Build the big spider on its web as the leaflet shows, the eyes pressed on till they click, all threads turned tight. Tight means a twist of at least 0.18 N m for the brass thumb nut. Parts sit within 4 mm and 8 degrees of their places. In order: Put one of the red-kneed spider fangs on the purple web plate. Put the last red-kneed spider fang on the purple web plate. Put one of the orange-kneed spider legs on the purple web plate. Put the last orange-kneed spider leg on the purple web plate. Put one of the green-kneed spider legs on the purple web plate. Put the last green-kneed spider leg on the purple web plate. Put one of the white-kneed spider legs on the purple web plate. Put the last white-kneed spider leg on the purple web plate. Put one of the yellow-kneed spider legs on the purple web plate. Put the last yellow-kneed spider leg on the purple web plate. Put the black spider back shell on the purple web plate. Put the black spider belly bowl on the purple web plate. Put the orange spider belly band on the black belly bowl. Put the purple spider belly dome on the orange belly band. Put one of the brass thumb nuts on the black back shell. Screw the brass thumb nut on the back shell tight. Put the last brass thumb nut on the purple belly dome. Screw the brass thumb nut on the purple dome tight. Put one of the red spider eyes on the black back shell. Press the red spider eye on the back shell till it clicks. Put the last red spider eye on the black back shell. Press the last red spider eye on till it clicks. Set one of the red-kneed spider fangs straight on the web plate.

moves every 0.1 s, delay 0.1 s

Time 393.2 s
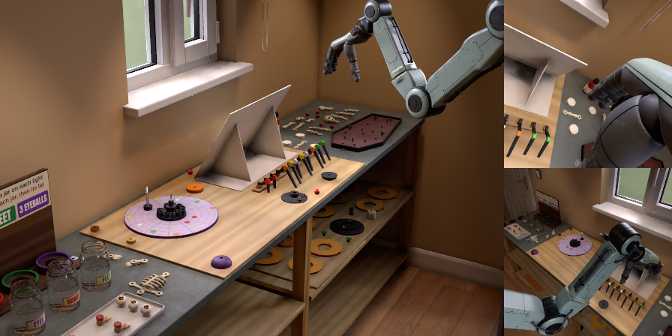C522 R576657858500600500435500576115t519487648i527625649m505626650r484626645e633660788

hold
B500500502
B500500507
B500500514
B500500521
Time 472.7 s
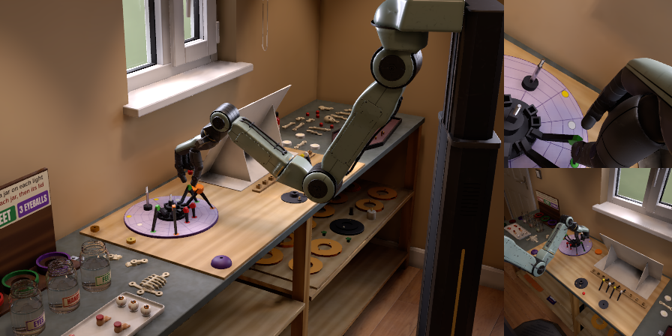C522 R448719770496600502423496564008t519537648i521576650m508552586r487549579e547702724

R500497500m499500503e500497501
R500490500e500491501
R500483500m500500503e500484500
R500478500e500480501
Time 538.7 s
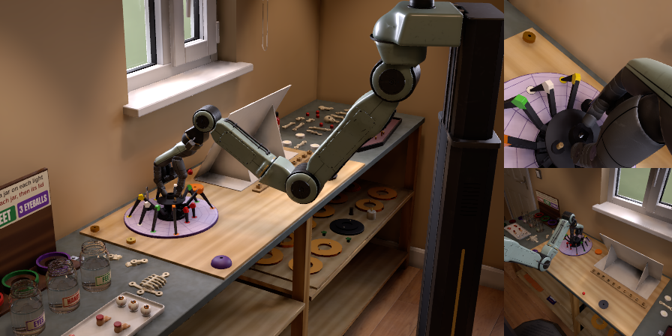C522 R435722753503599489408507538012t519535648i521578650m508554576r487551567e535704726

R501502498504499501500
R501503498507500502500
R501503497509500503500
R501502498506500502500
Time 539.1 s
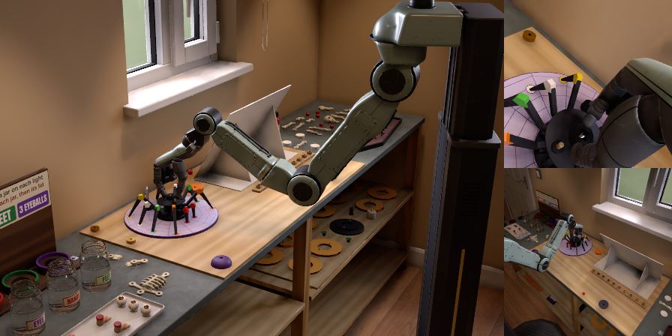C522 R435723753501600497407502537012t519535648i521578650m508554576r487551567e537706723

hold
R500500500
hold
R500500500
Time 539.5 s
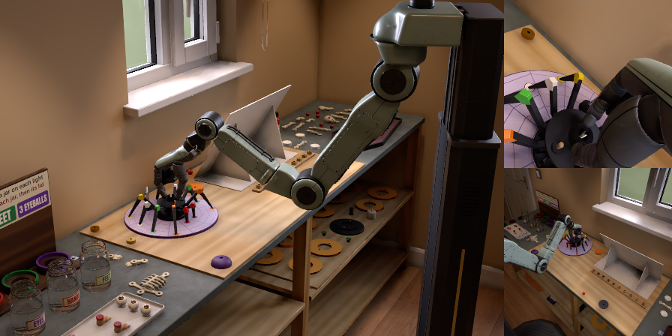C522 R435724753499600501407499538012t519535648i521578650m508554576r487551567e538707722

R500503500
R500506501
R500506501
R500505500
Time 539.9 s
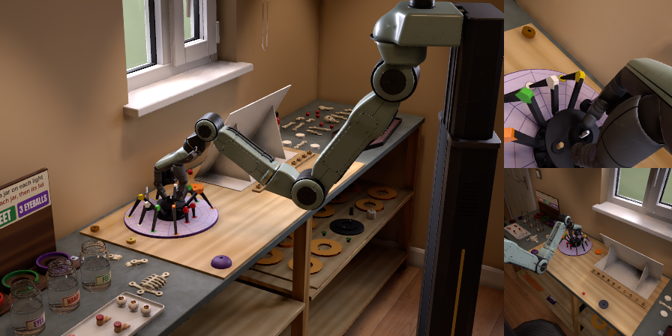C522 R435726753500600500407499537012t519535648i521578650m508554576r487551567e539707722

R500503500
R500502500t501509498i501489497r500501500
Rt500503499i500496499r500501500
Rt500499500i500501500r500499500
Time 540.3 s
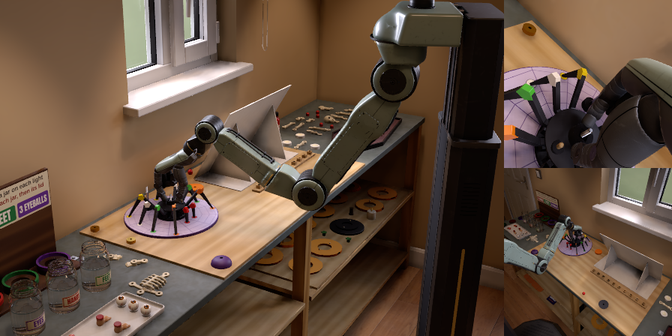C522 R435727753500600500407499537012t519535648i521578650m508554576r487551567e539707722

Rr500499500
Ri500501500
Rt500499500i500501500
Rt500497500i500503500
Rt500493500i499506500m500499504r500499504
Ri499505500m500499507r500499506
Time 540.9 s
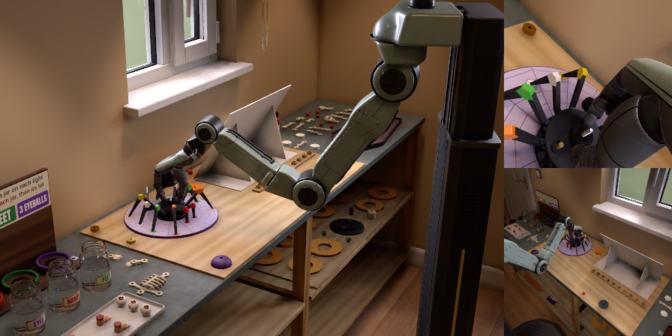C522 R435727753499600500407499537019t519530648i520583650m508554577r487550568e539707722

Rm500500507r500498509
Rm500500507r500499507
Rm500500506r500499506
Rm500499505
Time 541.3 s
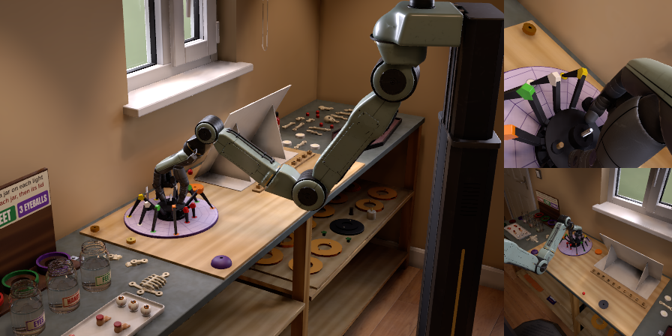C522 R435727753499600500407499537024t519526648i520587650m508553586r487548578e539707722

Rm500500503
R500499500m500500502r500500501
hold
R500498500
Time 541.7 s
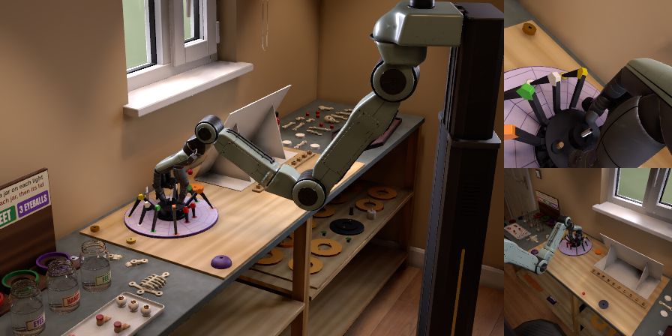C522 R435727753499600500407499537024t519526648i520587650m508552589r487548579e539707722

R500496500
R500493500
R502488500
R506483502500501500500t501498501i500502500
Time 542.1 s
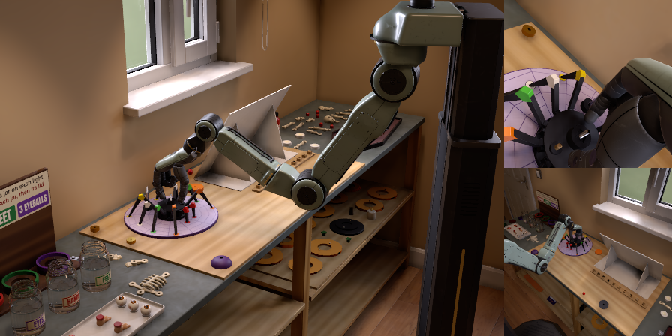C522 R436723753499600501407499537024t519526648i520587650m508552589r487548580e538707723

R519485507499503500500t501494501i500505500
R535489513498504499500t501491500i500508500
R549492518498506499500t500489500i500510500
R557494521497507499500t500489500i500511500
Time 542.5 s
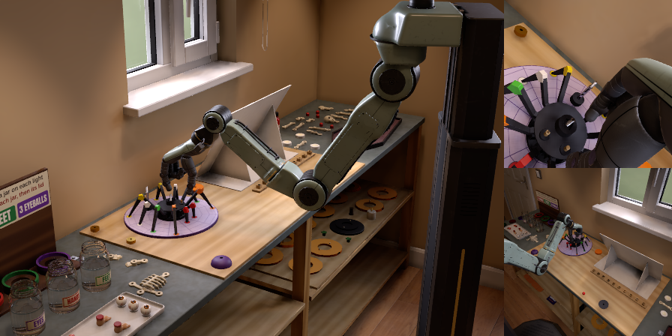C522 R446718757499600499409500542034t520519649i520593650m508552589r487548580e545710724

R560496523497507499500
R561497525498506499500
R561499526498506499500
R561501527498505498500
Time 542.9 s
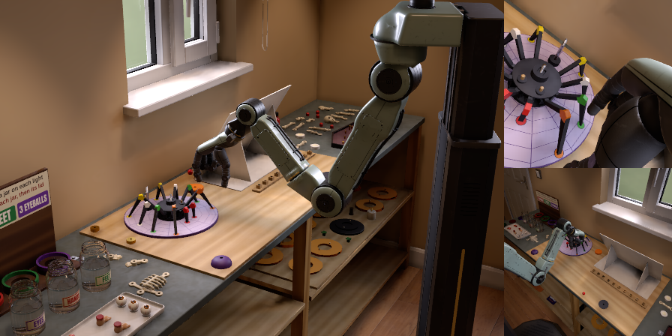C522 R473716767499600496414501551048t520510649i520602650m508552589r487548580e560716725

R559501528499504498500
R559502529499504499500
R558503530499503499500
R558504531500503499500
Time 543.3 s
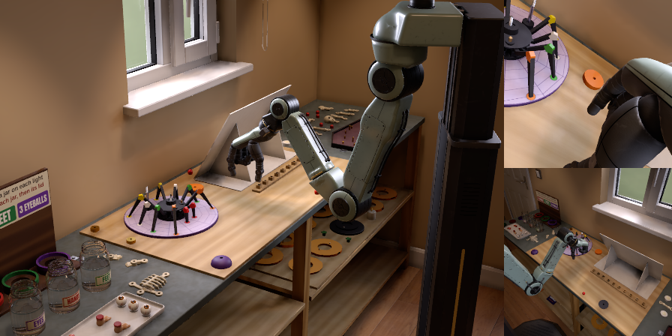C522 R502717780498600494418502557048t520510649i520602650m508552589r487548580e572719725

R556505532
R554506532
R552507534
R551508535501500498500
